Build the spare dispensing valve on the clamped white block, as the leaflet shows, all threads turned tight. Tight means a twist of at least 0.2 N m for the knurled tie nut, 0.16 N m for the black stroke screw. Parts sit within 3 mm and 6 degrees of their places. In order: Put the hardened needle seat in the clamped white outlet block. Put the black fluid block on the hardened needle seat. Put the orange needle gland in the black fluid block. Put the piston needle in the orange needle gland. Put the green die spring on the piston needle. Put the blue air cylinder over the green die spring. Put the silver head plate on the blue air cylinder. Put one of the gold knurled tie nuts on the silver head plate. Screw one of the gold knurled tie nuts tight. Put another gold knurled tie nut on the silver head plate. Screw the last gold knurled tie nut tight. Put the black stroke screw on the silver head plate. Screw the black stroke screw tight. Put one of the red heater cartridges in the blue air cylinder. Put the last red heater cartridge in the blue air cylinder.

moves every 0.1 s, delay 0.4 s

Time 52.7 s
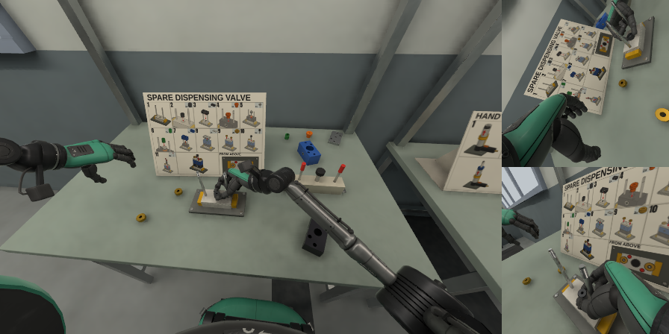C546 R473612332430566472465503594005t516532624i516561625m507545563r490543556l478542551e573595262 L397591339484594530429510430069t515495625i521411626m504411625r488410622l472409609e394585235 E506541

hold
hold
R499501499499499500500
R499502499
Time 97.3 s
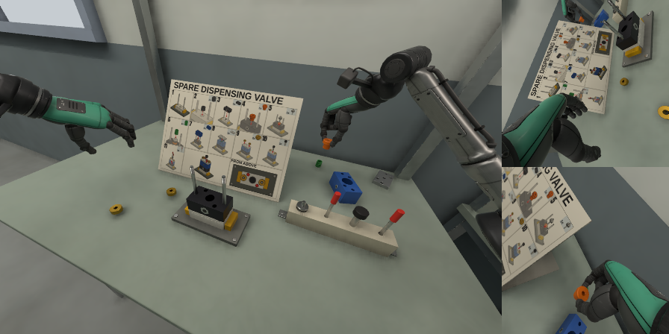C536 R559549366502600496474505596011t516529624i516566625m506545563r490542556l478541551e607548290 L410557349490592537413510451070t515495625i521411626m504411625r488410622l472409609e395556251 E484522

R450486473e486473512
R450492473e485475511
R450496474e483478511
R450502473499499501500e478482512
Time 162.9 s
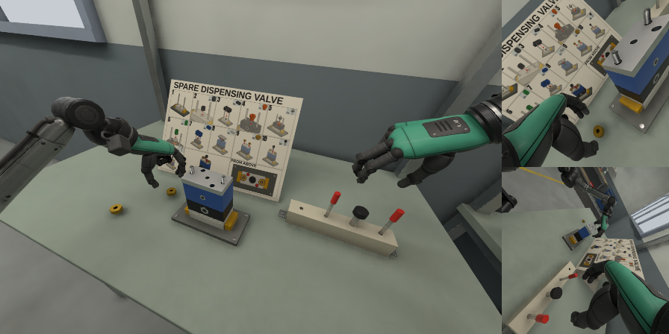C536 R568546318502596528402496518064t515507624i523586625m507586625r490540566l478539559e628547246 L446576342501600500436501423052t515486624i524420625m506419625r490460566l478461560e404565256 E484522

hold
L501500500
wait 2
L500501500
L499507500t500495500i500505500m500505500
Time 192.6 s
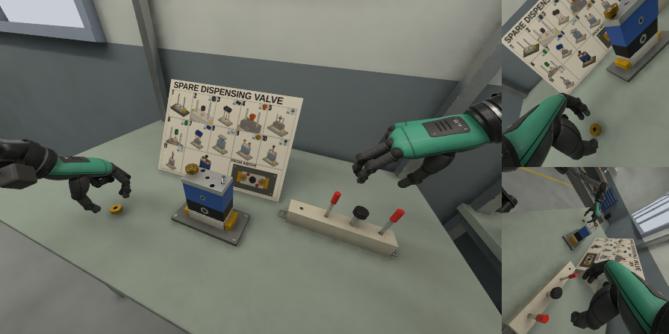C536 R568546318502596527402497518064t515507624i523586625m507586625r490540566l478539559e628547246 L418581324501600499451500413043t515483625i524425626m506424625r490459566l479461559e389569231 E484522

Lt499495500i500506500m500505500
Lt500495500i500507500m500505500
Lt500495500i500507500m500505500
Lt500499500i499502499m500505500
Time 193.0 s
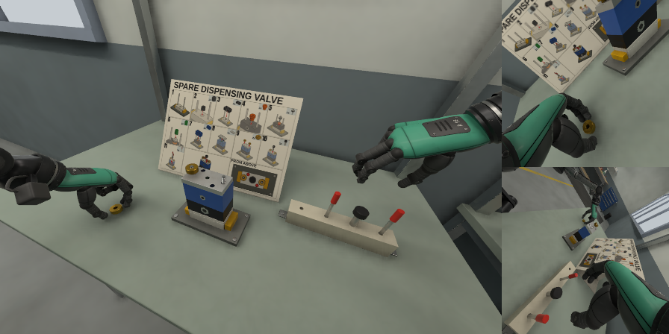C536 R568546318502596527402497518064t515507624i523586625m507586625r490540566l478539559e628547246 L418587324500600500451500413032t516478625i524432626m506430625r490459566l479461559e389571229 E484522

Lm500505500
Lt501494498i499506498m500501499
Lt501485496i499509498m500503498r500500498l500500499
Lt502481495i499511497m500505497r500500497l500500497
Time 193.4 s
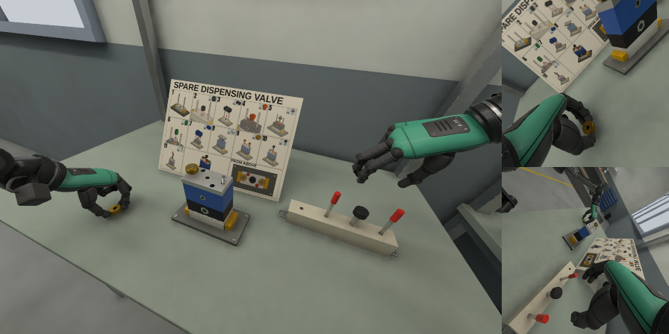C536 R568546318502596527402497518064t515507624i523586625m507586625r490540566l478539559e628547246 L418587324500600500451500413021t515474625i525438627m506437625r490459566l479461559e389571228 E484522

Li498510497r500500497
Lt502484496m499506498r500500497l501500497
Lr500500497
Li498511497l501499498
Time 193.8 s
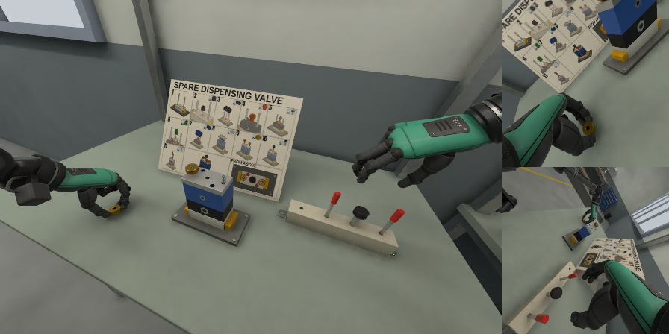C536 R568546318502596527402497518064t515507624i523586625m507586625r490540566l478539559e628547246 L418587324500600500451500413020t514474624i524439626m506439625r490459565l479461559e389571228 E484522

Lt503484496r500500497l500500498
hold
L500498500r500499497l500500498
L501488500
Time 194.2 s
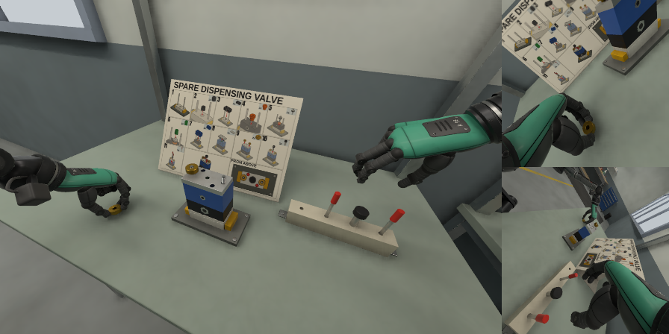C536 R568546318502596527402497518064t515507624i523586625m507586625r490540566l478539559e628547246 L418587324500600500451500413018t514473624i524439626m506439625r490459561l479461555e389571228 E484522

L504476499
L515465499500501500500r500499499l500499499
L527459498
L538458497500501500500
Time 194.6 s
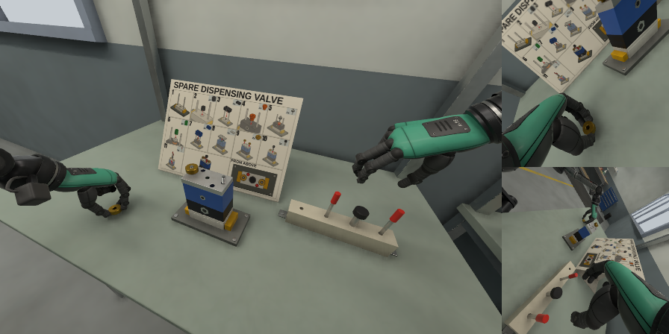C536 R568546318502596527402497518064t515507624i523586625m507586625r490540566l478539559e628547246 L418587324500600500451500413018t514473624i525440626m506439625r490459558l479460553e389571229 E484522

L544460497500501500500r499499499l500499499
L547461497500502500500
L547462497500502499500t502482495i498512496m500506497
L547462496500502499500t502484496i498511497m500505498e517481534
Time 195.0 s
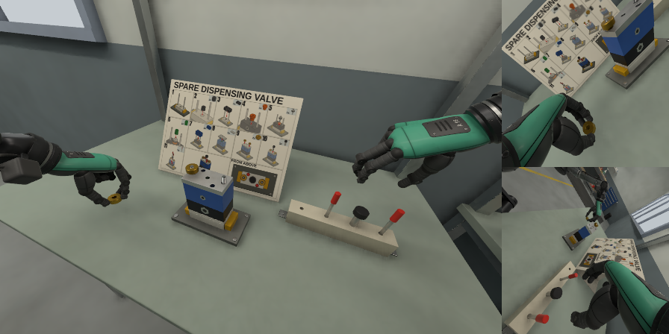C536 R568546318502596527402497518064t515507624i523586625m507586625r490540566l478539559e628547247 L424574323500600500450500413018t514473624i525440626m506439625r490458557l478459551e390567234 E484522

L548464496
L550467496500502500500
L553472496500502500500
L555477496500502499500
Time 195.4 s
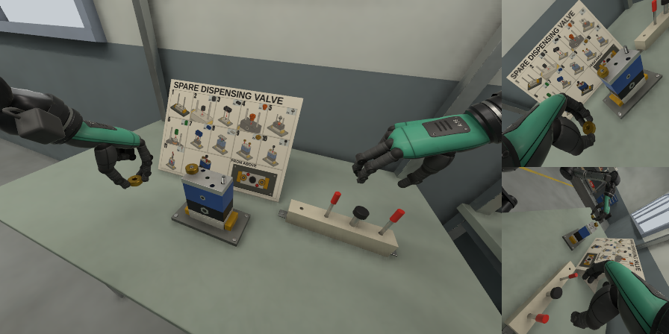C536 R568546318502596527402497518064t515507624i523586625m507586625r490540566l478539559e628547246 L443558323500600500448500414018t514473624i525440626m506440625r490457556l478458551e395563248 E484522

L556483496500502499500
L553492496500502499500
L547501496501502500500
L530510497t503483496i497511496
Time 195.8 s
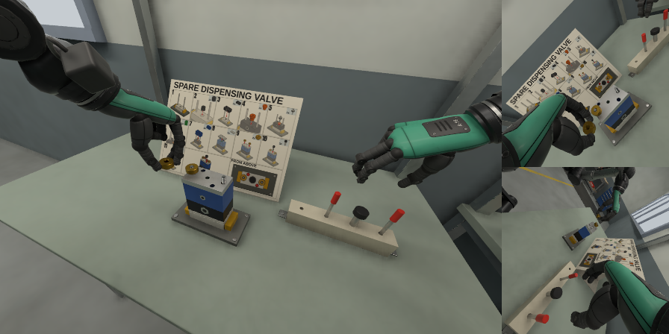C536 R568546318502596527402497518064t515507624i523586625m507586625r490540566l478539559e628547247 L464545322501600500446500416018t514473625i525440627m506439625r489457556l478458551e405554262 E484522

L513514498500501499500
L502511499t503483495
Lt503484496
hold
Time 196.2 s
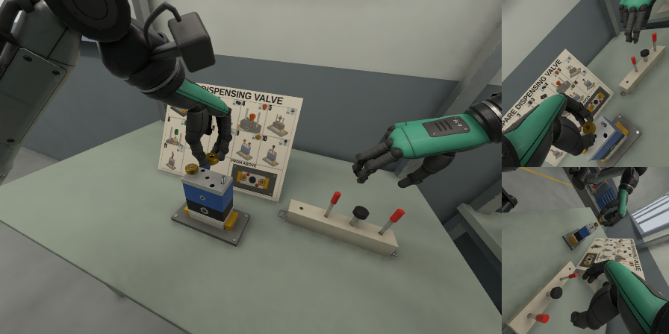C536 R568547318502596527402497518064t515507624i523586625m507586625r490540566l478539559e628547246 L485541321501600499444500417018t514473625i525440627m506439625r489457556l478458551e417549272 E484522

hold
L500500500
L500502500
L500504500501499501500
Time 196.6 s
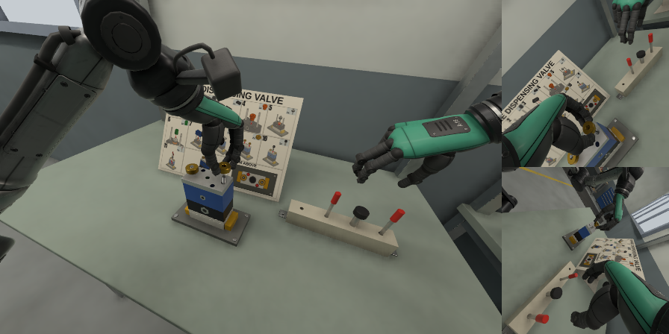C536 R568546318502596527402497518064t515507624i523586625m507586625r490540566l478539559e628547246 L489545320501600499443500418018t514473625i524440627m506439625r489457556l478458551e418552271 E484522

L500504500
L500504500
L500503500
L500502500
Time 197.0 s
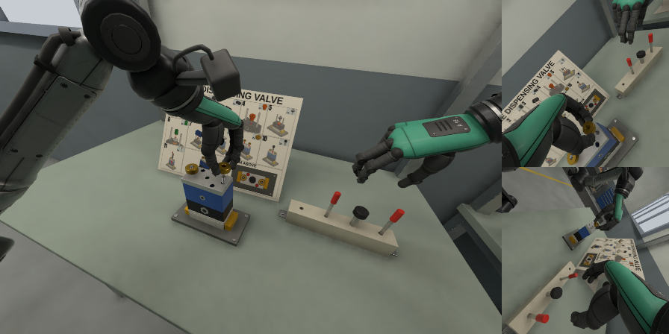C536 R568546318502596527402497518064t515507624i523586625m507586625r490540566l478539559e628547246 L489546320502600499443500418018t514473625i524440627m506440625r489457556l478458551e418552271 E484522

L500502500
L500502500
L500503500
L500503500
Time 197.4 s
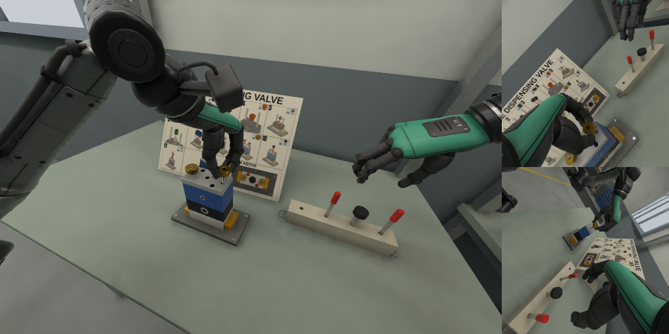C536 R568546318502596527402497518064t515507624i523586625m507586625r490540566l478539559e628547246 L489548321501600500444500417018t514473625i524440627m506440625r489457556l478458551e418553271 E484522

L500505500
L500505500
L500505500
L500504500
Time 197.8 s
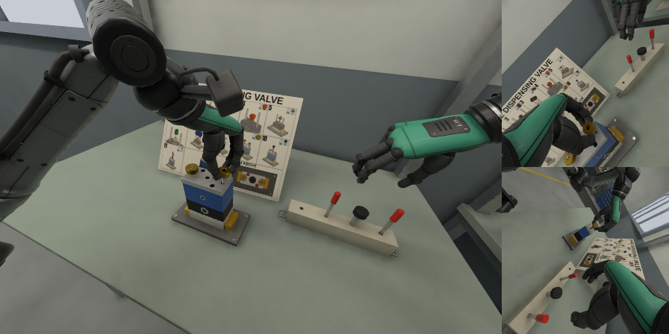C536 R568546318502596527402497518064t515507624i523586625m507586625r490540566l478539559e628547247 L489549321501600500444500417018t515473625i524440627m506440625r489457556l478458551e417554271 E484522

L500503500t501483495m500504498
hold
Lt502481495i498511496m500505498
Lt502479494i498512496
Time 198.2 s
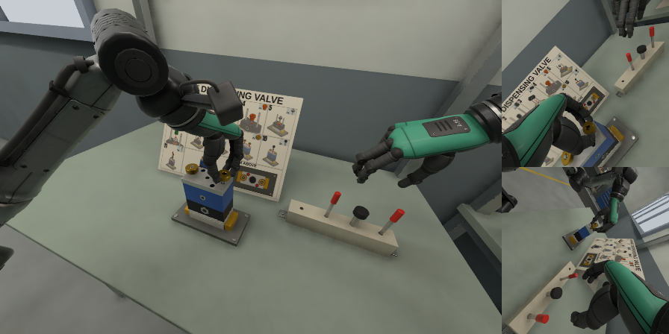C536 R568546318502596527402497518064t515507624i523586625m507586625r490540566l478539559e628547247 L489551321501600500444500417018t515473625i524440626m506440625r489457556l478458551e417555270 E484522

Lt502483496i498509497
Lt501494499i499503499m500501499
Lt500501500i500499500m500499500
Lt500501500i500499500m500498500
Lt500501500i500498500m500498500
